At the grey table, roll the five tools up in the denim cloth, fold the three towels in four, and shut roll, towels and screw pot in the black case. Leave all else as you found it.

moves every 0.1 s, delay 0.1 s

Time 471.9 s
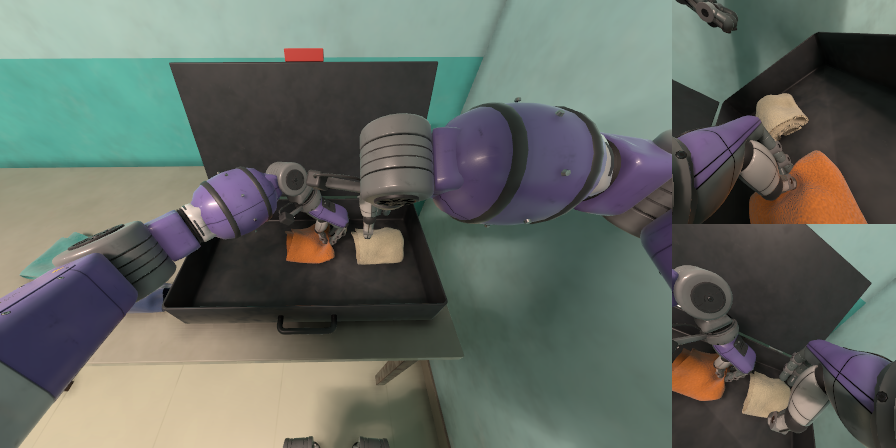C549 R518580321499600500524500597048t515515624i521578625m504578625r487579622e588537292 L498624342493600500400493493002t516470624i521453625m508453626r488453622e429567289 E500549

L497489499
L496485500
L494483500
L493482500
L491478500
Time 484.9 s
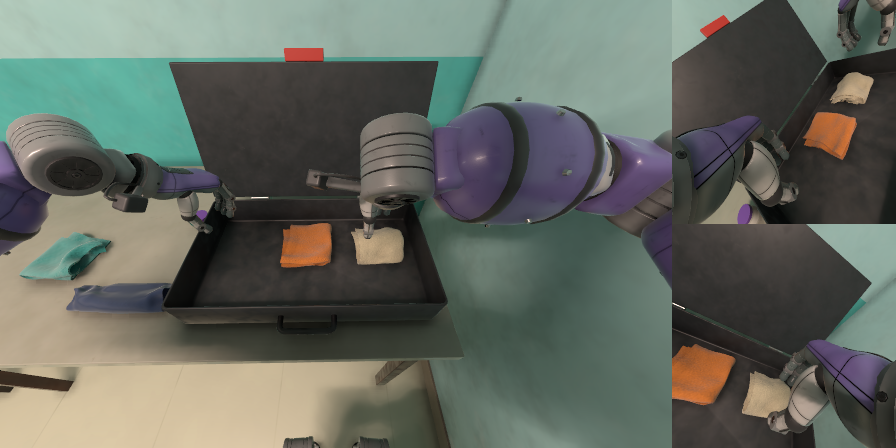C549 R518580321499600500524500597048t515515624i521578625m504578625r487579622e588537292 L439584324500600500453500411036t515478624i521428625m504427625r487427621e380542248 E500549

L493500498
hold
hold
R504501506501506499500t500503500i500498500m500497500r500497500e497493502
R509502513502513498500t500509500i500492500m500491500r500491500e494487504
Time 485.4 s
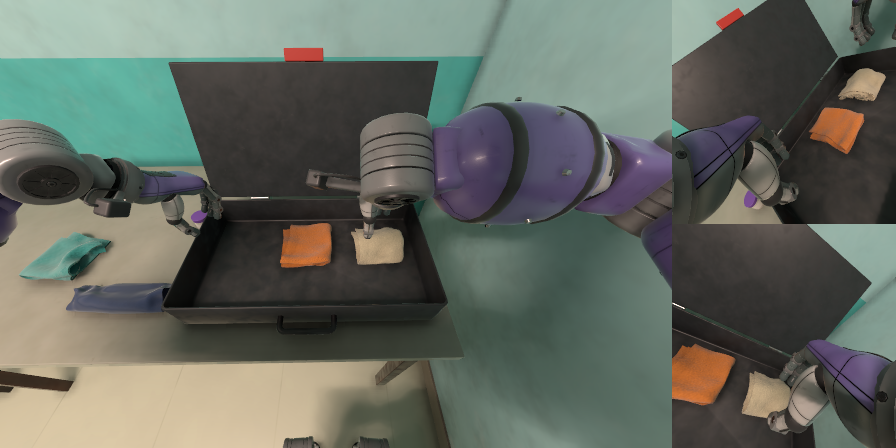C549 R518580321500600500525500597048t515515624i521578625m504578625r487579622e588537292 L436584323500600501458501409036t515478624i521428625m504427625r487427621e378539243 E500549

R511503516503515498500t500512500i500488500m500488500r500488500e494486504
R511504516503515498500t500511500i500488500m500488500r500487500e493488504
R511505515503515497500t500509500i500495500m500494500r500494500e491489505
R510507514503515497500t500503500i500496500m500496500r500496500e488489506
R510509513503515498500i500499500m500499500e490490505
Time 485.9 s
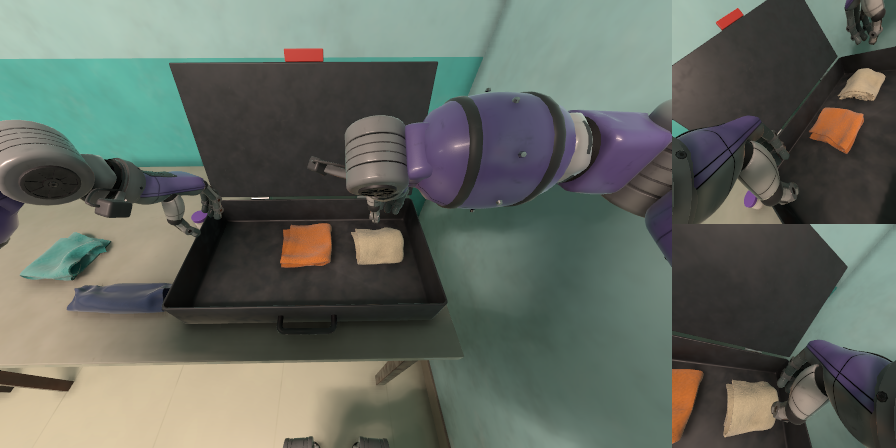C549 R524583330505600505551494586020t515530624i521565625m504564626r487564622e584530294 L436584323500600501458501409036t515478624i521428625m504427625r487427621e378539243 E500549

R510509512503515498500t500504499i500496499m500497499e488491505
R511510511503515498500t500501500i500499500m500499500e489492504
R510510510503515498500t500504499i500498499m500498499e489494504
R510511509503515498500t501509498i500495499m500497499e486495505
R510513508503515497500t500499500i500500501m500501500e486495505
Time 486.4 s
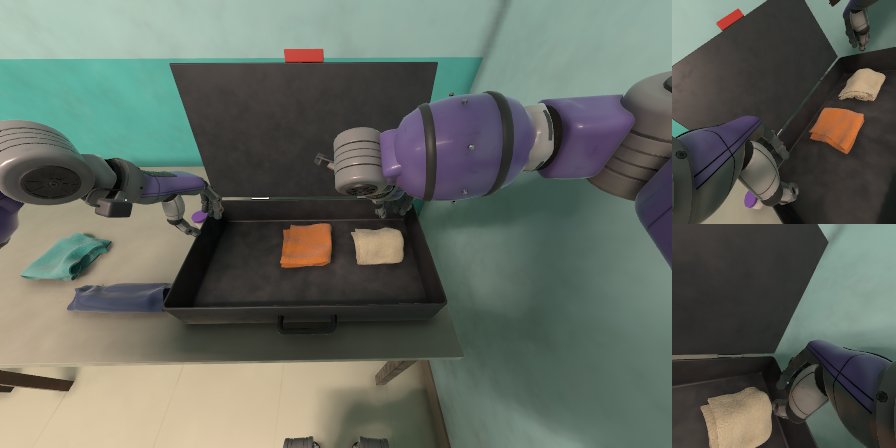C549 R530589336510599508573487567014t515533624i521561625m504562625r487563622e578526297 L436584323500600501458501409036t515478624i521428625m504427625r487427621e378539243 E500549

R511512507503515497500i500502501m500501501e485496505
R511512506503515497500e484499505
R512516505503515495500e484504505
R512518505502514494500e483506505
R512522505502514495500e482508505
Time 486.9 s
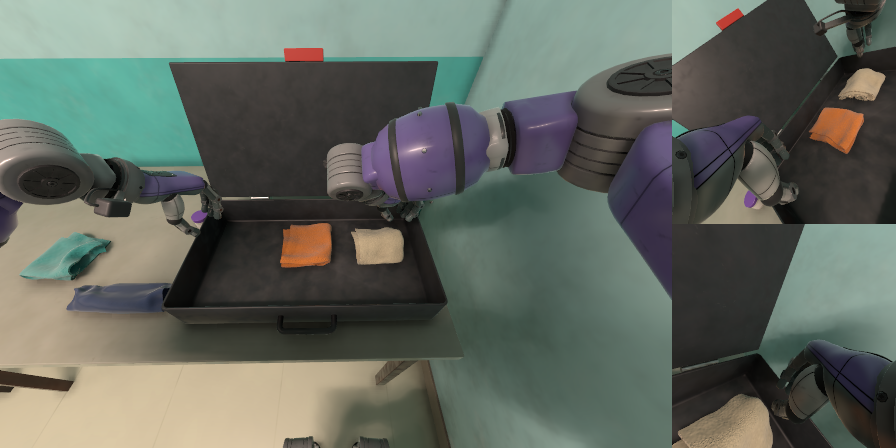C549 R537596339520598509588478543016t515531624i521562625m504562626r487563622e570525299 L436584323500600501458501409036t515478624i521428625m504427625r487427621e378539243 E500549

R512523504502514495500e483513504
R510522503502514494500
R508523503502513494500
R505522502502510495500
R502519501502508497500
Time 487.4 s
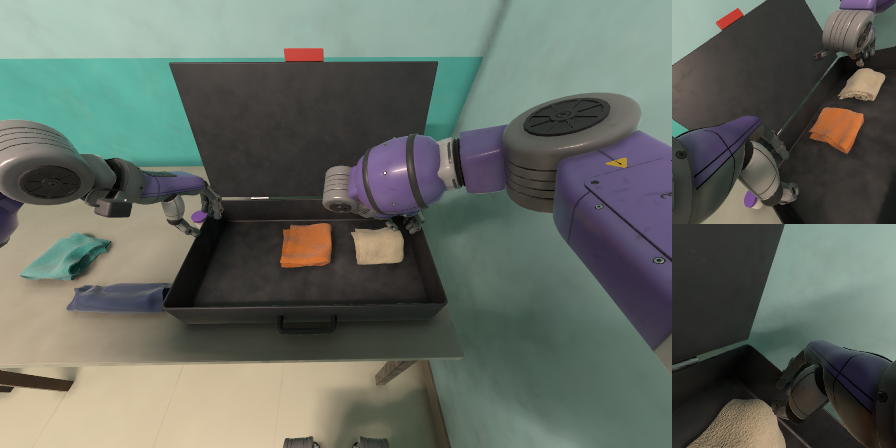C549 R543608341532595506593468519016t515531624i521562625m504562626r487563622e560534301 L436584323500600501458501409036t515478624i521428625m504427625r487427621e378539243 E500549

R501518500
R500517500
R500516500500500500500
R500516500
R500515500
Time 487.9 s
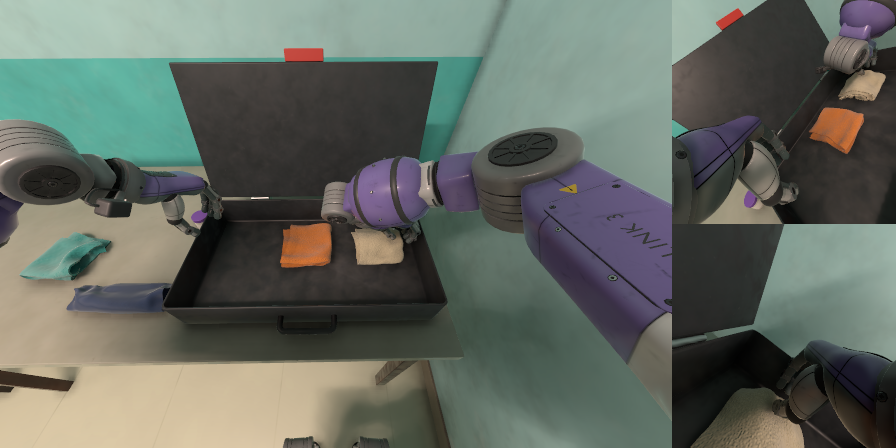C549 R543618342534594505593466513016t515531624i521562625m504562626r487563622e556542301 L436584323500600501458501409036t515478624i521428625m504427625r487427621e378539243 E500549

R500513500
R500508500t500500501
Rt500499501
hold
Rt499496501
R500502500t499493501i500502500m500503500r500503500
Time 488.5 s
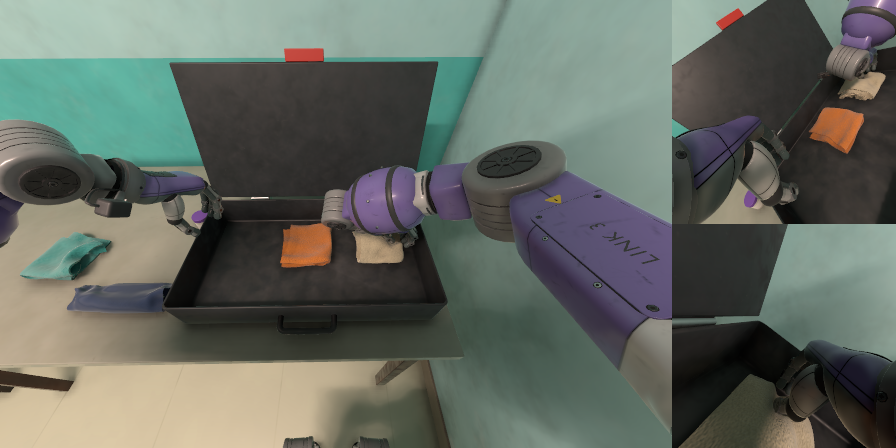C549 R543622342534594505593466513013t515534624i521562625m504562626r487563622e555545300 L436584323500600501458501409036t515478624i521428625m504427625r487427621e378539243 E500549

R498502500499500502500t500488501i500506500m500506500r500506500
R495502500499500505500t500487501
R494502500499500507500t500485502
R493502499499500507500t500485502
R493502499499500509500t500485502
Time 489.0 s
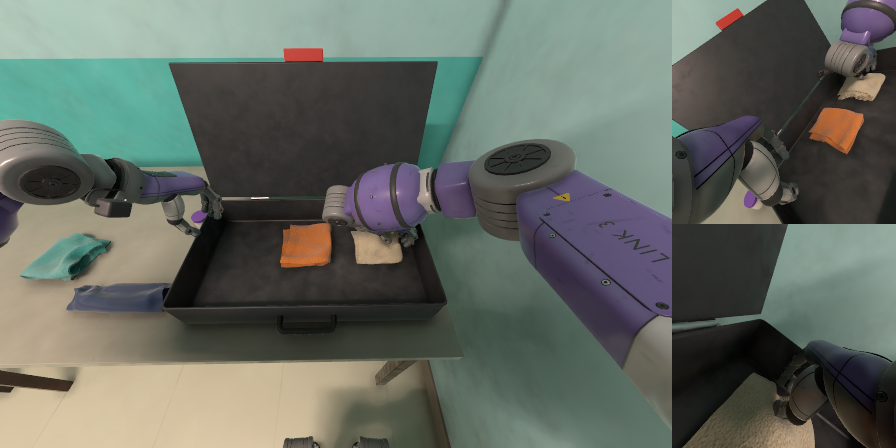C549 R541622342527596504595473513022t515531623i521568625m504568626r487569622e556545300 L436584323500600501458501409036t515478624i521428625m504427625r487427621e377539243 E500549

R494502500498500510500t501484502
R495502500498499511500t501484502
R495503500498499511500
R495504499498500512500t501486502
R495504499498500512500t501487501
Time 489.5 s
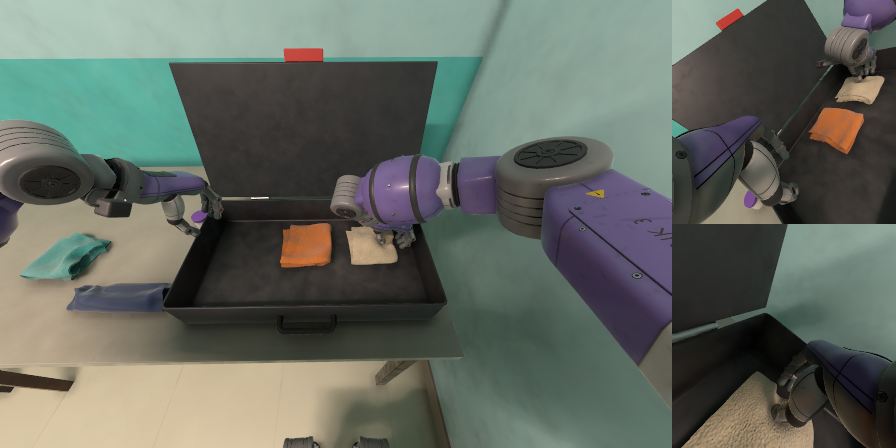C549 R538623342509600501599491514028t515526624i521568625m504568626r487569622e563543300 L436584323500600501458501409036t515478624i521428625m504427625r487427621e377539243 E500549

R496504499498500511500
R496504499499500510500
R497504499499500507500
Rt501491501
hold
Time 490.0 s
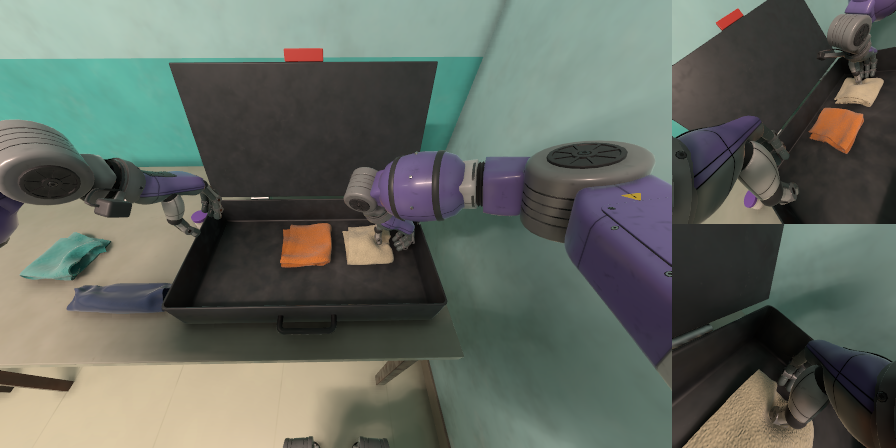C549 R537624341493600499599507513031t515522624i521568625m504568626r487569622e570543298 L436584323500600501458501409036t515478624i521428625m504427625r487427621e377539243 E500549

R497502500500499500500t500492501
hold
Rt500497501i500497500m500497500r500496500
R498503499499500504500t500503501i500495500m500494500r500494500
R499504499499500507500t500504500i500495500r500494500
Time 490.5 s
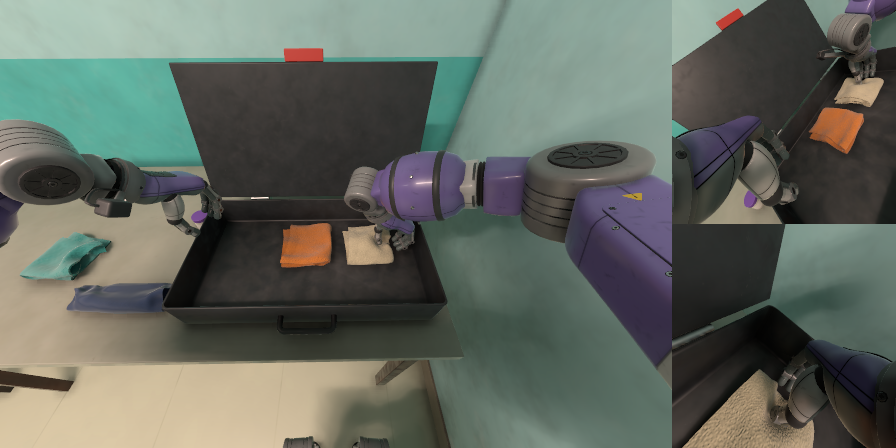C549 R537624341492600499599508514027t515524624i521567625m504567626r487567622e570543298 L436584323500600501458501409036t515478624i521428625m504427625r487427621e378539243 E500549

R501504499499500505500t500504500i500495500m500494500r500494500
Rt500505500i500495500m500494500r500494500
Ri500495500m500494500r500494500
Rt500506500i500494500m500494500r500494500
Rt500502500i500494500m500494500r500494499
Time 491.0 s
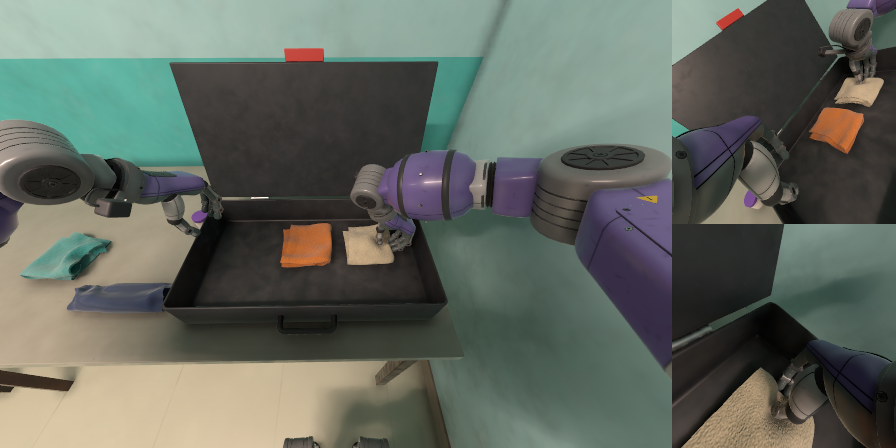C549 R537624341486599498598514514015t515528625i521560626m504557626r487557622e573543297 L436584323500600501458501409036t515478624i521428625m504427625r487427621e378539243 E500549

Rt500501499i500493499m500494499r500494499
Ri500493499m500493499r500494500
Ri500494499m500494499r500495500
Ri500495500m500495500r501496500
Ri500495499
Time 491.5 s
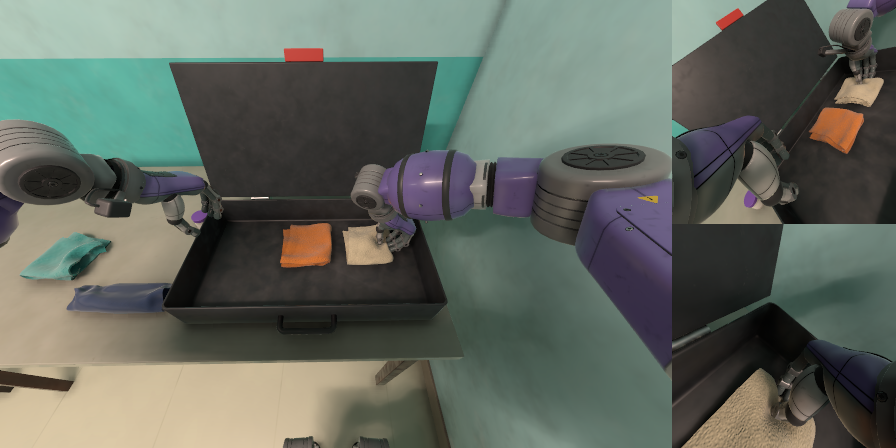C549 R537624341486599498598514514009t515526625i521551625m504550626r487549622e573543297 L436584323500600501458501409036t515478624i521428625m504427625r487427621e378539243 E500549

Rt500509499i499497499m500498499
Rt501520495i499491496m500494497r500499500
Rt503531490i498486494m501491495
Rt503532488i498485493m501490495
hold
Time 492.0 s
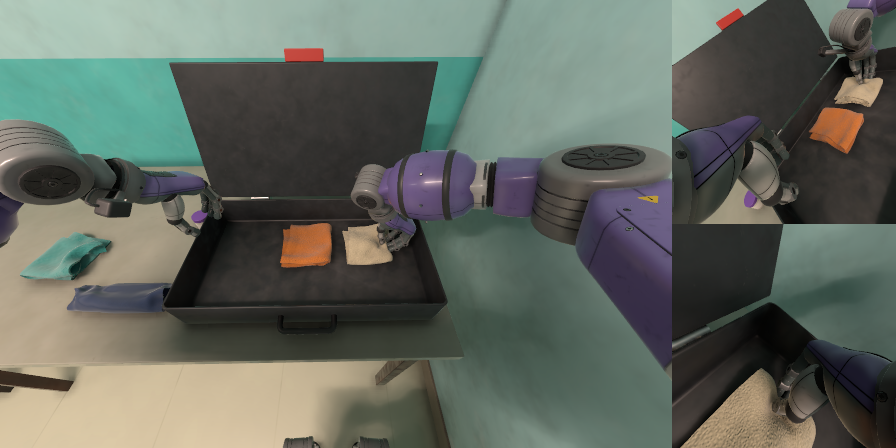C549 R537624341486599498598514514000t516532624i522547625m504547625r488547622e573543297 L436584323500600501458501409036t515478624i521428625m504427625r487427621e378539243 E500549

Rt503529488i497485492
Rt503529488
R499501500i497484492 L499500501
R498496499 L497500501500503500500
R497492498e499492502 L494500501500505500500
R495488498 L493500502500505500500
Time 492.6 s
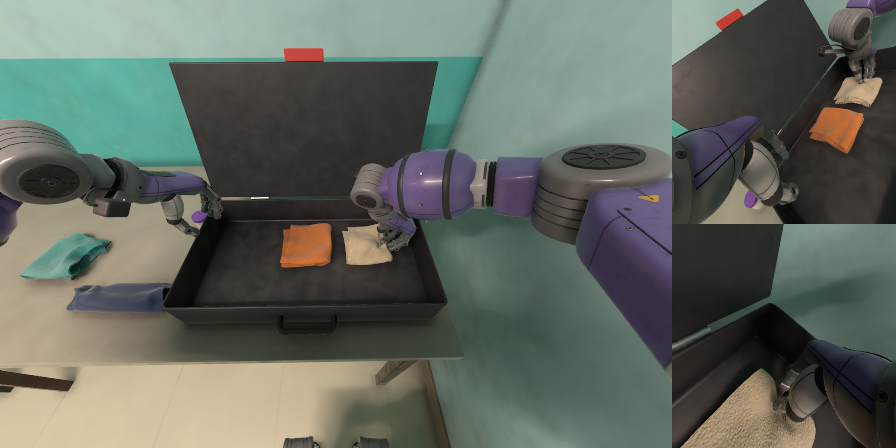C549 R537623341486599498598514514000t515534624i521548625m502546625r488547622e573543297 L435584323500600501456501410036t515478624i521428625m504427625r487427621e377539243 E500549

R494485498 L493500502500505500500
R494484497 L492499502500505500500
R493483497 L491500502500505500500
R492481496500498500500 L489500502500507500500
R490478493500497499500 L488500503500509500500
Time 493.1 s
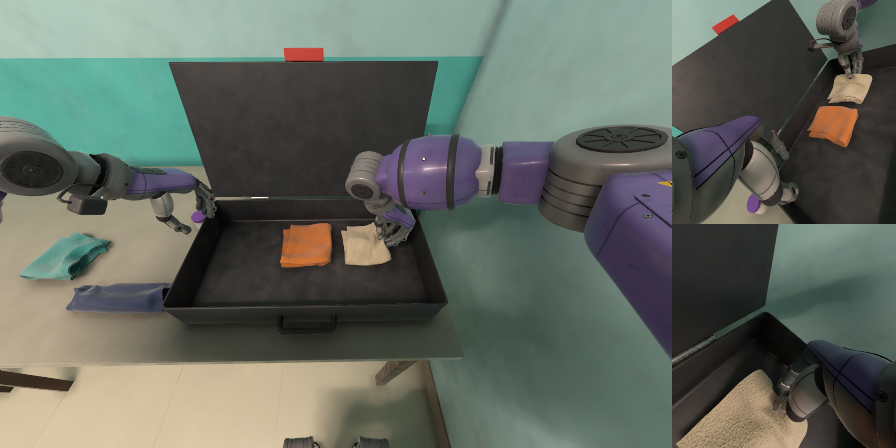C549 R534615340486599498598514514000t515534624i521548625m502546625r488547622e573538298 L431584324500600501448501415036t515478624i521428625m504427625r487427621e377538241 E500549

R488474491500497499500 L487499503500510500500
R485472489500497499500 L486500503500510500500
R483471487500497499500e492482503 L485500504500509500500
R481472486500497499500 L485499504500510500500
R480476485500496499500e488480503 L485499504500510500500
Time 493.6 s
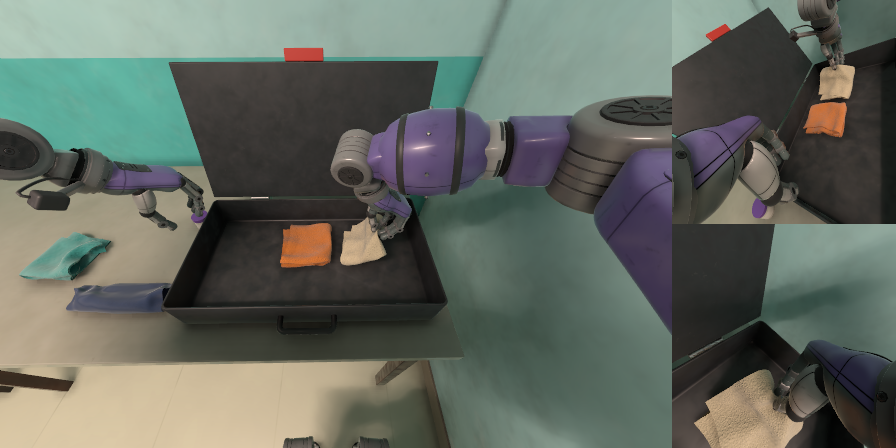C549 R527601334488599498597512520000t515534624i521548625m502546625r488547622e572531299 L424583326501600501433501425036t515478624i521428625m504427625r487427621e377537241 E500549

R479482484499497499500e485480503 L486500503500509500500
R478487485499497499500e482482503 L488500502500508501500
R476491485500497499500e478483503 L490500502500507501500
R475494484500498499500e475488503 L491500502500507500500
R472494483500498499500e473494503 L491499502500506500500
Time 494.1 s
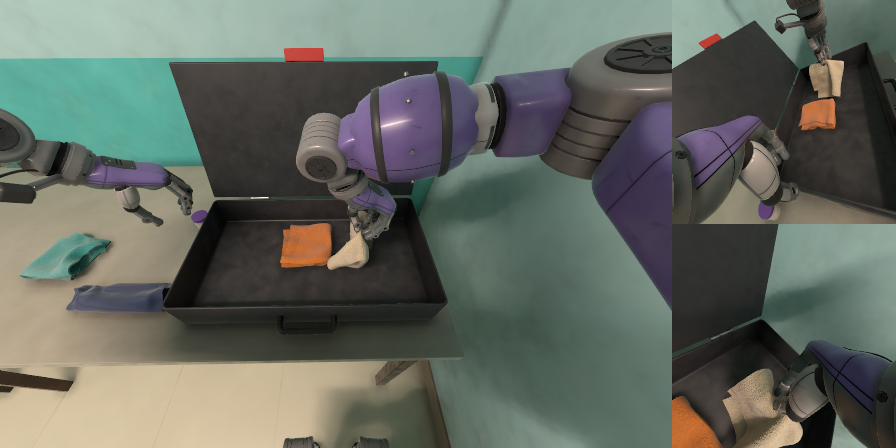C549 R515592326490599498596510526000t515534624i521548625m502546625r488547622e563521300 L417583327500600501422501437036t515478624i521428625m504427625r487427621e378539243 E500549

R470495483500498499500e474497502 L492499502500506500500
R468497482500498499500 L492500502500506500500
R465497481500498499500 L493499501500506500500
R464498480e465499499 L494500501499506500500
R463498480500498500500e464506498 L494499501500505500500
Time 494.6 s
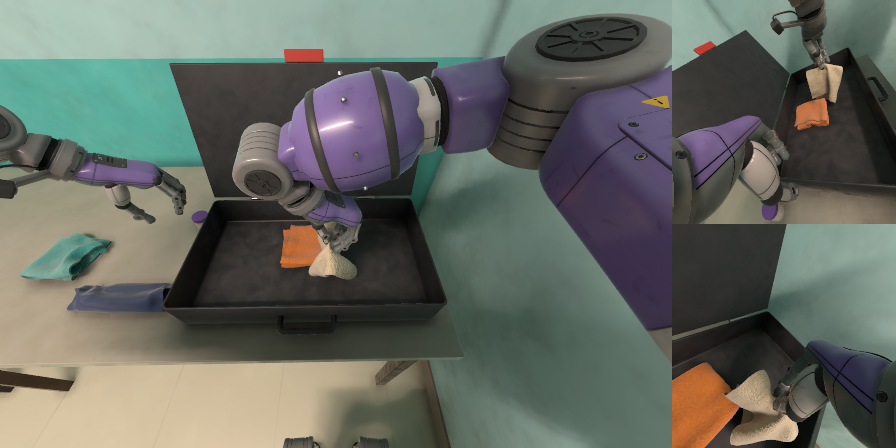C549 R498590316493600498595508529000t515534624i521548625m502546625r488547622e547520301 L413583328501600501415501447036t515478624i521428625m504427625r487427621e378540246 E500549

R469499484e474517499 L496500501500504500500
R484500492500499500500e488515500
Re496506500 Le500497501
hold
hold
